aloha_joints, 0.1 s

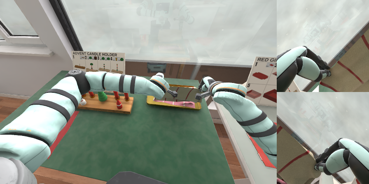R joints 46 41 -28 109 40 -84 71, 613 -182 197, 41 3 -91, 91 5 41, 0, tips 12 27 105, 18 39 104, 2 39 105. L joints 85 37 -76 102 51 -100 123, 600 35 197, 41 3 -91, -91 -5 -41, 0, tips 13 -30 104, 18 -39 104, 6 -39 104. Torso joints 223. Base. Head 15 38. Camera 155 22 588, 66 21 -72, 26 -97 -4
[1.482, 0.651, -1.331, 1.775, 0.894, -1.750, 2.151, 0.00, 0.013, -0.030, 0.104, 0.018, -0.039, 0.104, 0.006, -0.039, 0.104, 0.805, 0.722, -0.481, 1.906, 0.694, -1.471, 1.230, 0.00, 0.012, 0.027, 0.105, 0.018, 0.039, 0.104, 0.002, 0.039, 0.105, 0.223, 0.000, 0.000, 0.000, 0.263, 0.662]

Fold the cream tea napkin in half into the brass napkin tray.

[1.492, 0.635, -1.358, 1.634, 0.762, -1.577, 2.073, 0.00, 0.016, -0.057, 0.092, 0.015, -0.023, 0.096, 0.004, -0.033, 0.100, 0.864, 0.685, -0.515, 1.749, 0.572, -1.298, 1.173, 0.00, 0.016, 0.057, 0.092, 0.015, 0.022, 0.095, 0.005, 0.031, 0.100, 0.223, 0.000, 0.000, 0.000, 0.265, 0.662]
